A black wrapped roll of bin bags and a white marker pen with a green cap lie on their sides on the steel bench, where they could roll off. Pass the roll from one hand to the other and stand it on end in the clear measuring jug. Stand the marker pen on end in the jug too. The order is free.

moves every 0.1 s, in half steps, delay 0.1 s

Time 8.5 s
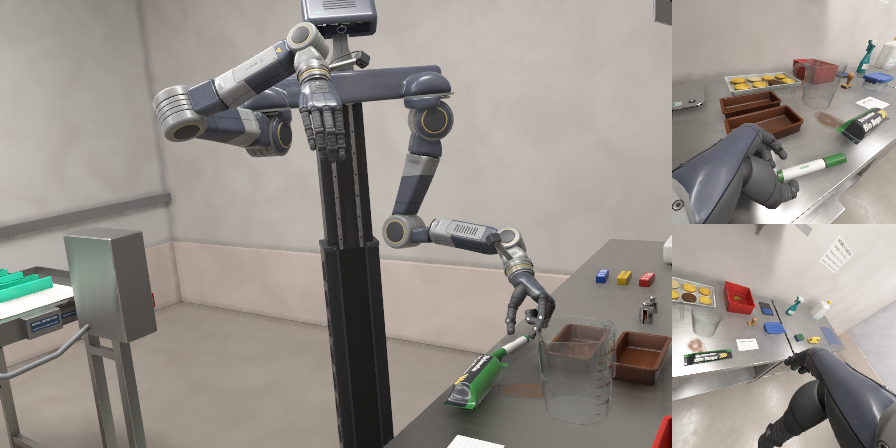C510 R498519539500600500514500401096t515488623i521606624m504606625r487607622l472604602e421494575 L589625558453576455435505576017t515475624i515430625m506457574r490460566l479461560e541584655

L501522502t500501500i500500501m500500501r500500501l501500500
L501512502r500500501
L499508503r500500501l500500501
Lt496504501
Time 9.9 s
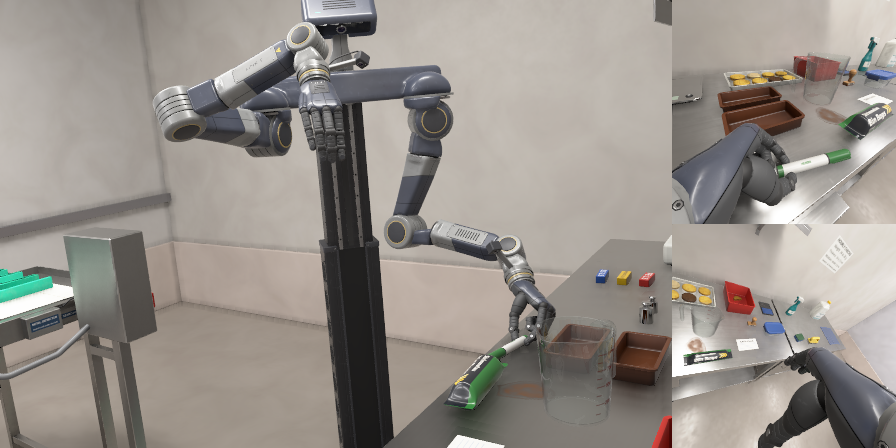C510 R498519539500600500514500401096t515488623i521606624m504606625r487607622l472604602e421495575 L589627558453575454435505576004t517467623i517440624m507457571r490460563l479460556e541584655

Lt499498500i500501500m500500497r500500497l500500498
Lt499499500m500500497r500500497l500500498
Lt499497499i500505499m500500497l500500498
L501496502m500500497r500499498l500499498
L500478500501500497500t499496499i500506499m500500497
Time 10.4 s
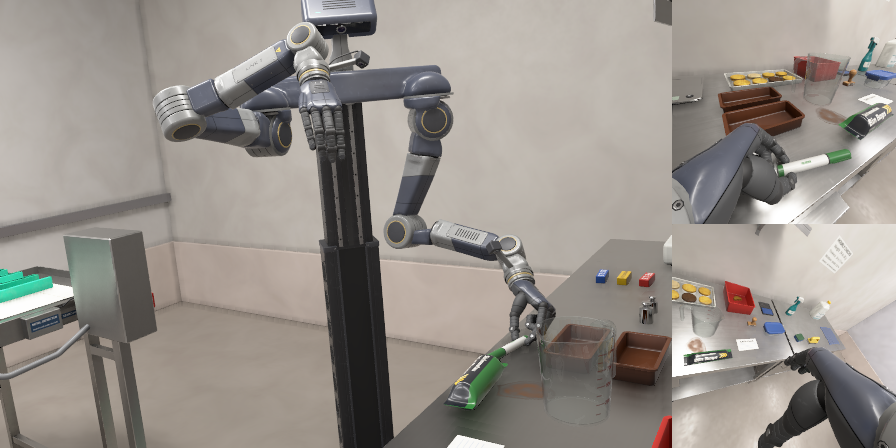C510 R498519539500600500514500401096t515488623i521606624m504606625r487607622l472604602e421494575 L589627558453575454435505576005t517468623i516439624m507457566r491460559l479460553e541584655

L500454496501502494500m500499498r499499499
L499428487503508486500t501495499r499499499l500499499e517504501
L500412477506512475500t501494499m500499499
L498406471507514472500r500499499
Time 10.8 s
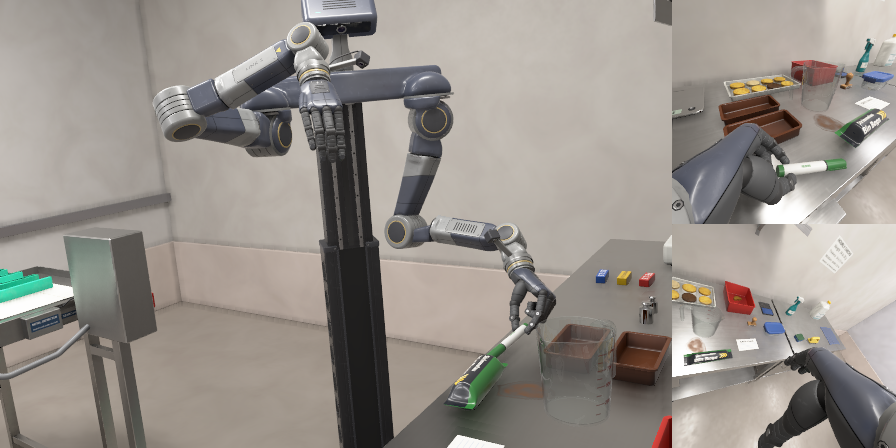C510 R498519539500600500514500401096t515488623i521606624m504606625r487607622l472604602e421494575 L589615556458580458438509578005t516468623i516440625m507456564r490459558l478459552e545585656

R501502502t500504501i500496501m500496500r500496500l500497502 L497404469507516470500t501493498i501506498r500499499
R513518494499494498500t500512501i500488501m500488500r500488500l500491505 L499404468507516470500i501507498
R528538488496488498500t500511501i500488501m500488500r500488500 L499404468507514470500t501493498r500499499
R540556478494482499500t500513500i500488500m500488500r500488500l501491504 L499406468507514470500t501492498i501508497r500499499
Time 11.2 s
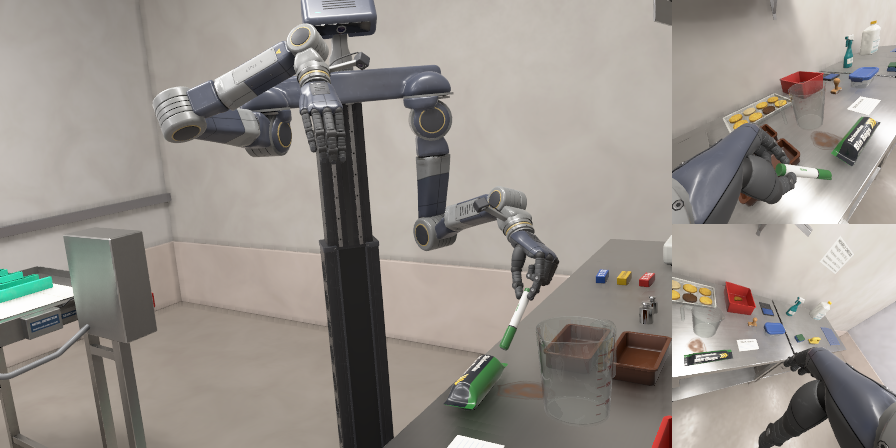C510 R500522538501600500517500401087t515496624i521597626m504599625r488599622l472599605e421498574 L589595549474591467451517586001t517465623i516442624m507455563r490458557l478459551e575586655

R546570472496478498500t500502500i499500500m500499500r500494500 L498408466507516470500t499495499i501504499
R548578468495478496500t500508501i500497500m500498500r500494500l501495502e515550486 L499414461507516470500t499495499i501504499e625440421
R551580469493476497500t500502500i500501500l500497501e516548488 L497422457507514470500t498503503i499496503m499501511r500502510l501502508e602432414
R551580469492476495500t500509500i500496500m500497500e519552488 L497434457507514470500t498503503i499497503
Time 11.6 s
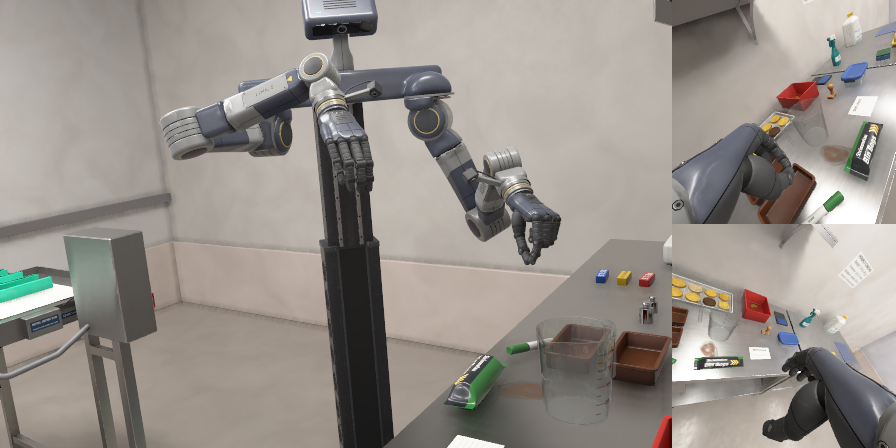C510 R511538531503600497533496406073t515504625i521591626m504593625r488589622l473592608e425508570 L590576540493597475466521592000t517459622i517447623m507456563r490457556l478459551e603573639

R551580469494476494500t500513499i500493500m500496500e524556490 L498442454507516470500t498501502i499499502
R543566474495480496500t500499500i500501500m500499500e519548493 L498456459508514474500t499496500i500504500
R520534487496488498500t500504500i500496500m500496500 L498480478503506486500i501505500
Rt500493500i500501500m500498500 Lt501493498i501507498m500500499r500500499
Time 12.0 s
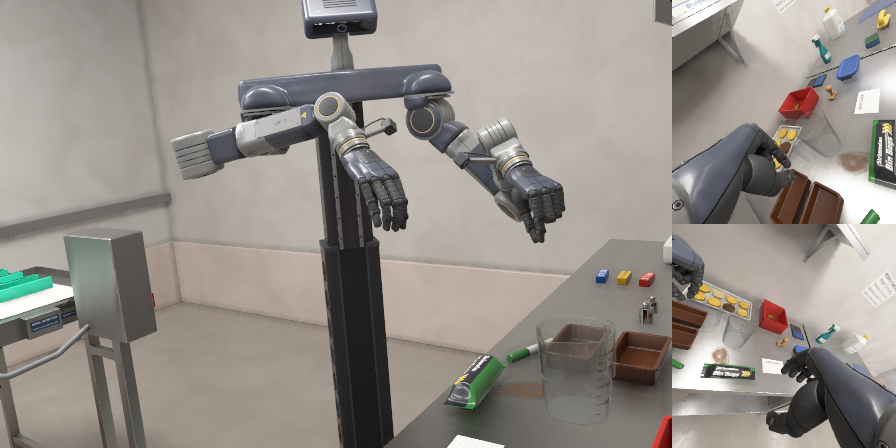C510 R521554524506600494548492413063t515511625i521588626m504590625r488588622l473588610e429517569 L590565531511598481480521596000t515460624i516446626m506457574r490459566l479461559e610562625

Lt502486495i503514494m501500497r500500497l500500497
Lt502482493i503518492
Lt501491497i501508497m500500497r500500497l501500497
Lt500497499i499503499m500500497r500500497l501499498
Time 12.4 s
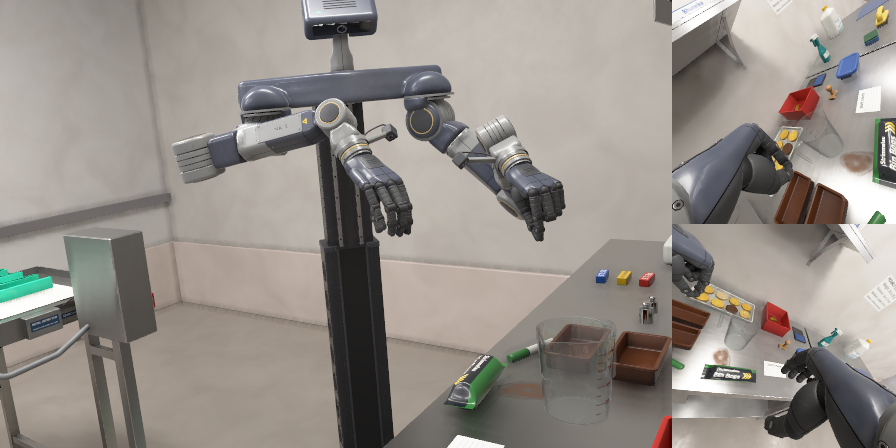C510 R521554524506600493549491413066t515507625i521588626m504588625r488588622l473588610e429518569 L590565531511597480480522596000t515458624i518449625m507456571r490459563l479461557e610562625

L498504501502500499500t501498499i500502499l500500498
L490516504505496492500t500505500i499496500m500501500r499500500l501500500
L483532506508490486500t501515501i499485501m500500503r500500502l500500502
L475550506512486481500t500521500i498479500m500500505l500500502
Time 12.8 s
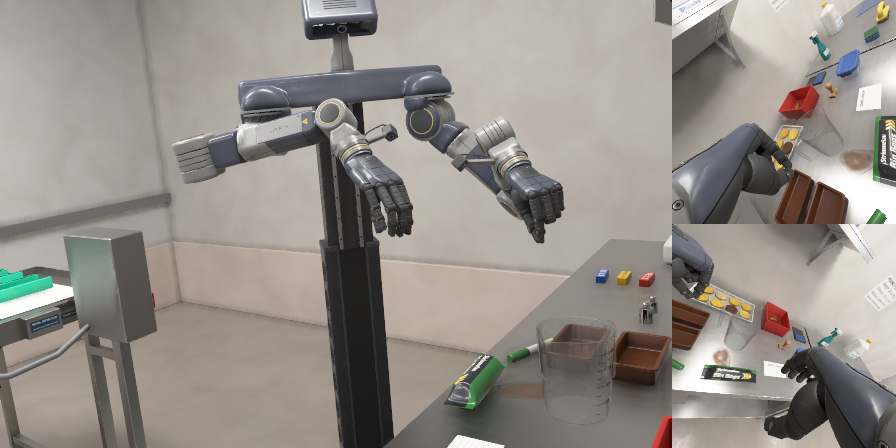C510 R521554524506600494548491413066t515507624i521588626m504588625r488588622l473588610e429518569 L589568531515597483478520596000t515460624i517446625m506457570r490460561l479460555e609563624

L471562506515484479500t500518500m500500502r500500502l500500502
L469568507518482475500m500500502r500500502l500500502
L471570506518482472500i499497500r500500502e470496459
L471570506518482475500t500501500r500500502e468494456
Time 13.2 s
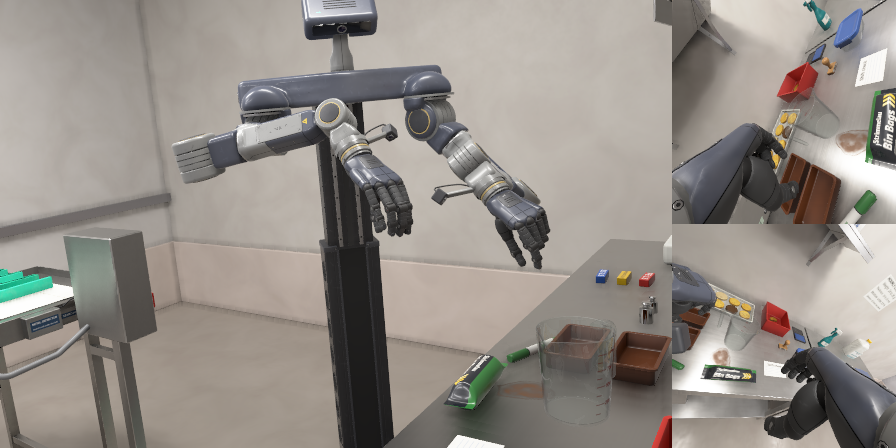C510 R521554524506600493548491413066t515507624i521588626m504588625r488588622l473588610e429517569 L584582533533594498469513594023t515480624i515426625m506457573r490460564l479460558e602564617

L471570506518482475500l500501501
L469570507517482473500
L470568509517482473500i500501500
L472566508516484476500t500499500
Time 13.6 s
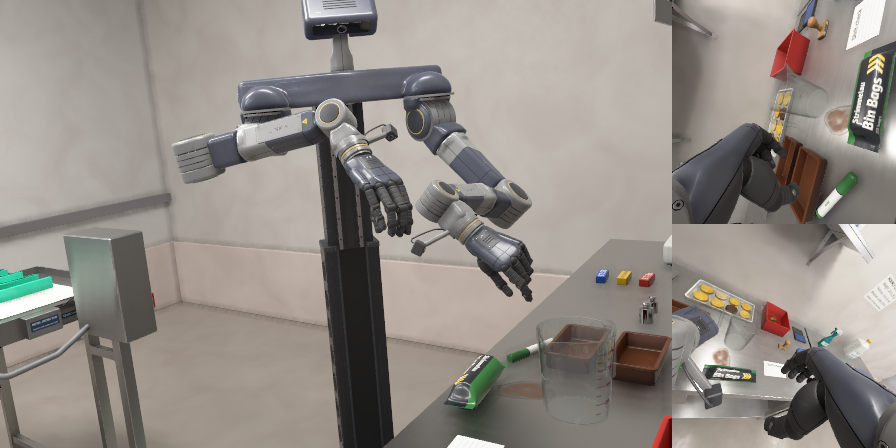C510 R521554524506600493548491413066t515507624i521588626m504588625r488588622l473588610e429518569 L578598535551585516458508590024t515481624i515426626m506457574r490460566l478461559e592564608

L475560506515486479500
L484544505512490485500
L490526504506492491500
L495514503502496496500
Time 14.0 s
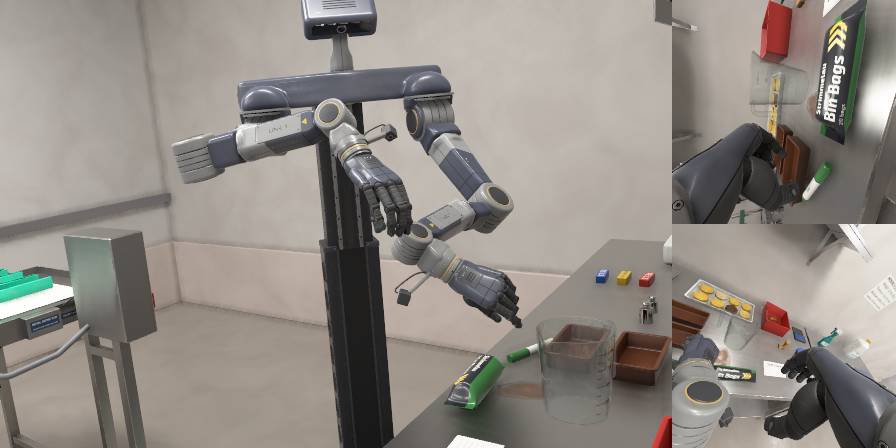C510 R521554524506600494548491413066t515507624i521588626m504588625r488588622l473588610e429518569 L574609536560574530450505587023t515480624i515426626m506457574r490460566l478461559e582563602

L498506504
L499500503500500500500
hold
L501498502
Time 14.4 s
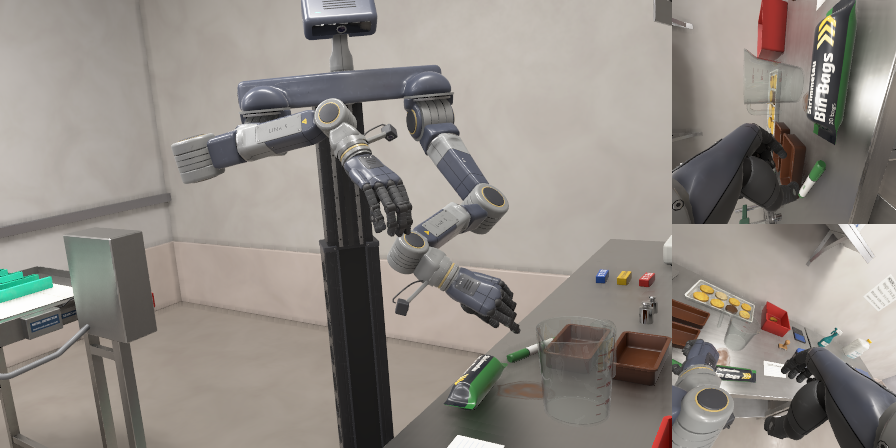C510 R521554524506600493548491413066t515507624i521588626m504588625r488588622l473588610e429518569 L573610536561573531449505586023t515480624i515426626m506457574r490460566l478461559e581563601

hold
L502502503
L509518506
L515534509i500503499
L519544512t500499500i500501499e502506508
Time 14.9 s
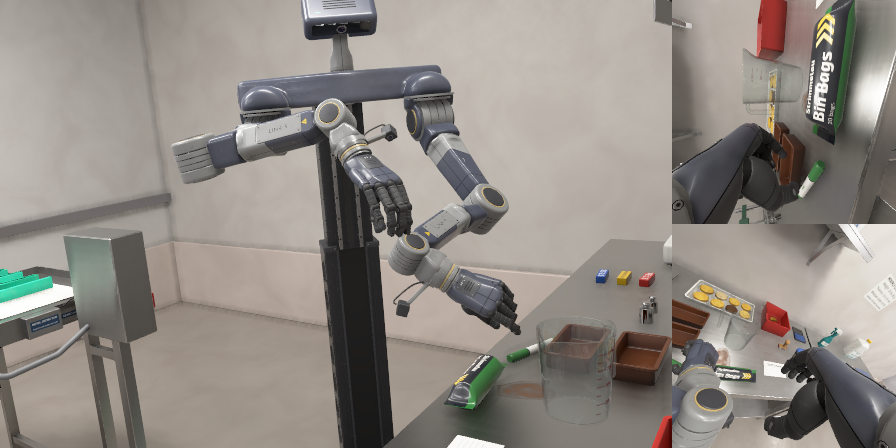C510 R521554524506600494548491413066t515507624i521588626m504588625r488588622l473588610e429518569 L575613536560573532449505586023t515480624i515426626m506457574r490460566l478461559e581565603

L522550512t500501500i500501500
L517546508t501496500i501505500
L509538506t500497500i500503500
L502528503t500496500i500503500
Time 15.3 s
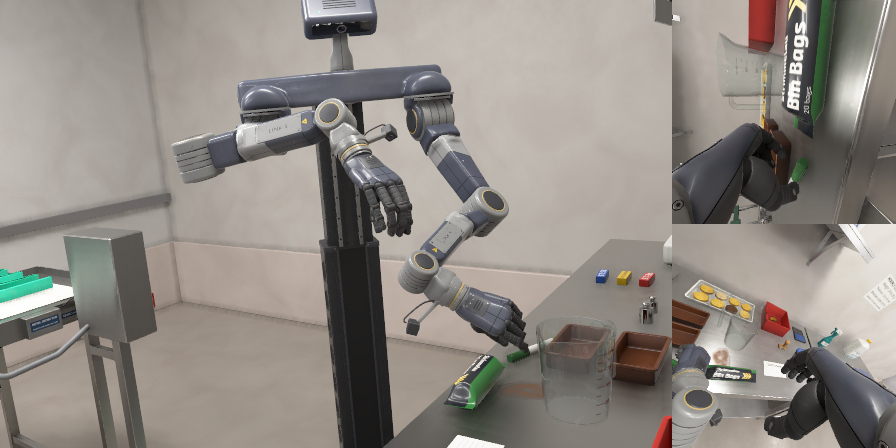C510 R521554524506600493548491413066t515507624i521588626m504588625r488588622l473588610e429517569 L579624538561573532449505586020t515478624i515430625m506457574r490460566l478461559e581567605

L499520503t501490498i501508498m500500498r500500498l501499498
L499512503500500500500t500498500i500503500m500499500r499500500l501500500
Lt501501501i500498501m500500501r500500501
L502504503t502505501i499495501
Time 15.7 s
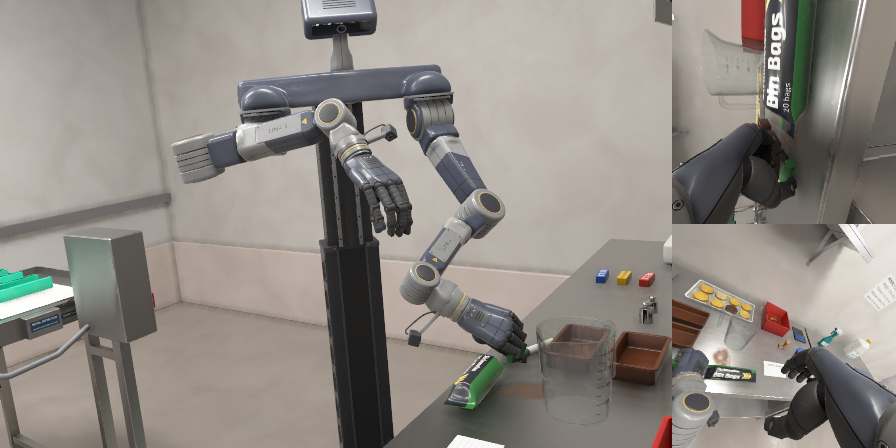C510 R521554524506600493548491413066t515507624i521588626m504588625r488588622l473588610e429517569 L578628538561573532449505586012t513472623i516435625m506456573r490460565l479461559e579567605

L502504503t502505501
Lt503506501
Lt504506501
L501502506t503503501
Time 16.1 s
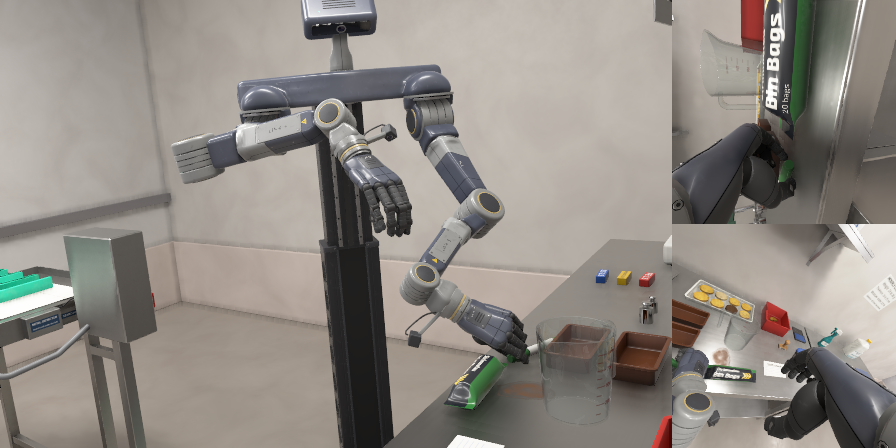C510 R521554524506600494548491413066t515507624i521588626m504588625r488588622l473588610e429518569 L579628538561573532449505586015t512474624i515431625m507457574r490460566l479461559e579567605

Lt503497500i500505499m500500499r500500499
Lt503490499i501510498m500500497r500500497l500500498
Lt504484496i502516496
L502500503t504484496i502513496m500500497r500500497l501500497
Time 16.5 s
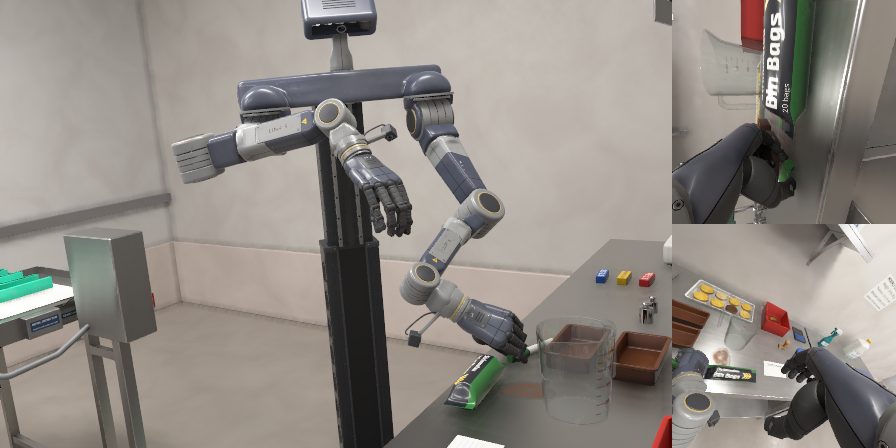C510 R521554524506600493548491413066t515507624i521588626m504588625r488588622l473588610e429518569 L578628538561573532449505586009t512470623i516437624m507457572r490460565l479461558e579567605

Lt502505501i499495501m500500502r500500502l500500502
Lt502503501i499496501l500500502
Lt502496500i500504500m500500501r500500501l500499501
Lt503489497i502513497m500500497r500500497l501500497
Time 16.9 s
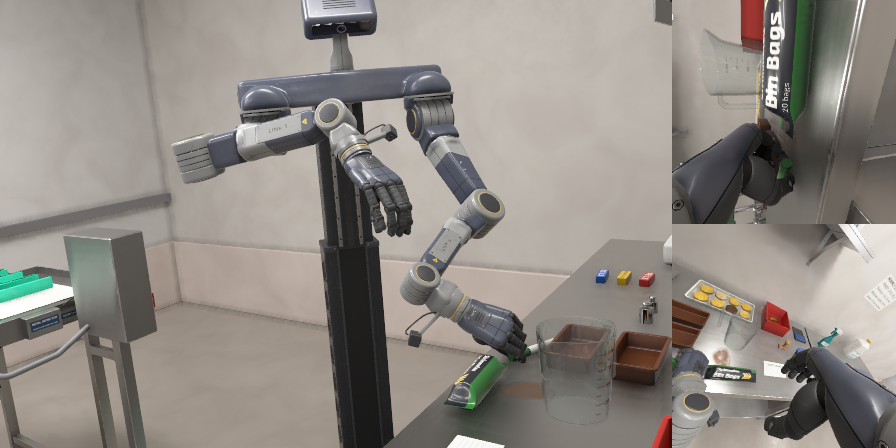C510 R521554524506600494548491413066t515507624i521588626m504588625r488588622l473588610e429517569 L579628538561573532449505586007t513468623i515435624m507457573r490460566l479461559e580567605

Lt503486496i502514496l501500497
Lt503485496i502513496m500500497r500500497l501500497
Lm500500497r500500497l500500498
Li502513496m500500497l500500498
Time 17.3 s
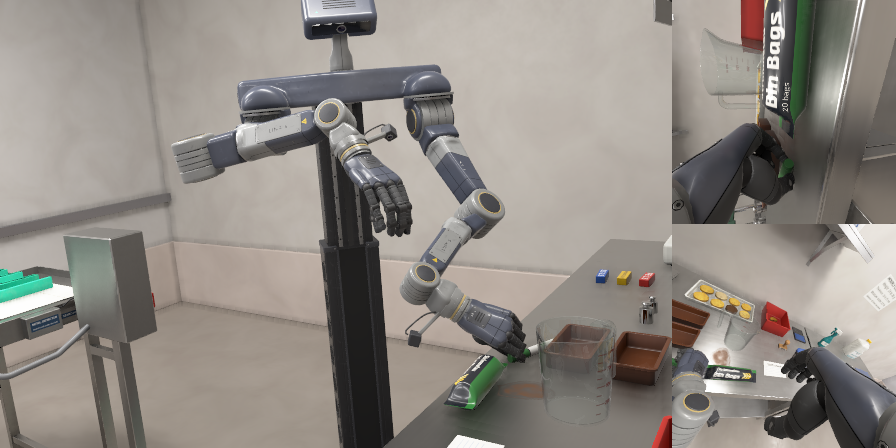C510 R521554524506600493548491413066t515507624i521588626m504588625r488588622l473588610e429517569 L579628538561573532449505586004t513466623i516439624m507457570r490460562l479461556e580567605

Lm500500497r500500497l500500498
L501496502m500500497r500500497l500499498
L503474501498500501500
L503448498496500505500m500500497r500499498l500499498
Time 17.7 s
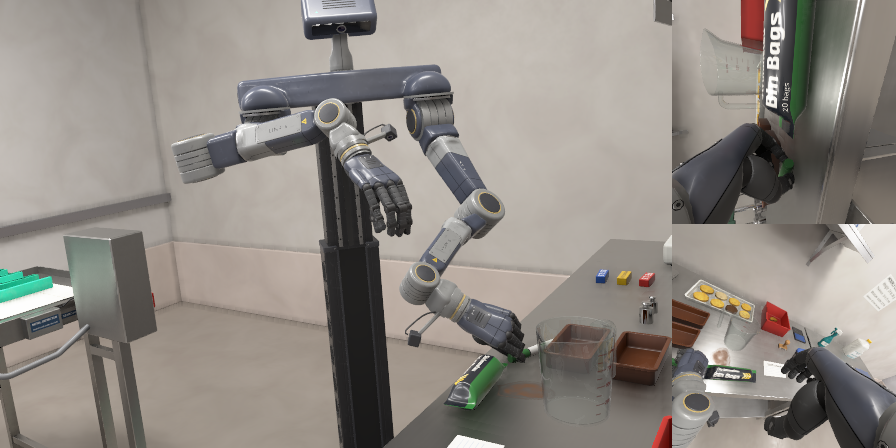C510 R521554524506600494548491413066t515507624i521588626m504588625r488588622l473588610e429518569 L579627538560573532449505586003t514466623i516439625m507457566r491460559l479460553e581567605

L501424490492500514500
L504406483489500521500e542482500
L506398480486502523500i502514495m500499499r499499499l500499499e543478497
L506398480485502526500
